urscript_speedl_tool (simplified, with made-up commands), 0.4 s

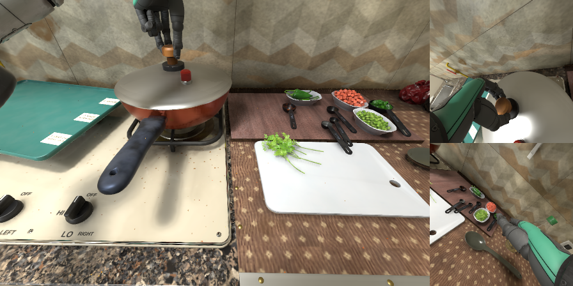R 545 149 221, -1 98 18, -9 -18 98, 0, tips 64 96 80, 23 81 104, 5 84 111, -13 78 106, -32 69 91. L -98 102 446, -1 100 0, 61 1 -79, 32, tips 15 -23 124, 23 -70 125, 6 -70 126, -10 -43 56, -22 -42 51. Base. Head 0 24. Camera 305, 0 65 76, 100 0 0

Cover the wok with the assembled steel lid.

right: speedl(in_tool([0.000, 0.000, 0.000, 0.00, 0.00, 0.00]), a=5)
right: rq_move(255)
right: set_thumb([0.000, 0.000, 0.000])
right: set_index([0.000, 0.000, 0.000])
right: set_middle([0.000, 0.000, 0.000])
right: set_ring([0.000, 0.000, 0.000])
right: set_little([0.000, 0.000, 0.000])
left: speedl(in_tool([0.000, 0.000, 0.001, 0.00, 0.00, 0.00]), a=5)
left: rq_move(168)
left: set_thumb([-0.006, 0.069, 0.020])
left: set_index([0.005, -0.038, 0.010])
left: set_middle([-0.001, -0.035, 0.011])
left: set_ring([0.000, 0.000, 0.000])
left: set_little([0.000, 0.000, 0.000])
set_base([0.000, 0.000, 0.000])
set_head([0.00, 0.00])
